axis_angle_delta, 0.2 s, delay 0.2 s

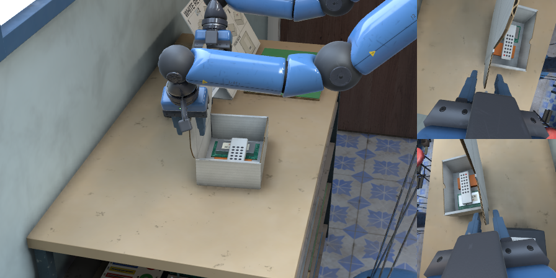R 623 -191 162, 3 61 -79, 100 -8 -2, 28. L 647 118 186, -6 -42 -90, -100 8 3, 40. Base. Camera 492 1469 976, 7 -85 -52, -100 -7 -2

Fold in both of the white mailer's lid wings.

right position: -0.1 -0.1 0.1; rotation: 0.17 -0.81 -0.55 0.1; gripper: 0.1
left position: 0.0 0.0 0.1; rotation: -0.06 -0.92 0.39 0.2; gripper: 0.0
base: 0.0 0.0 0.0
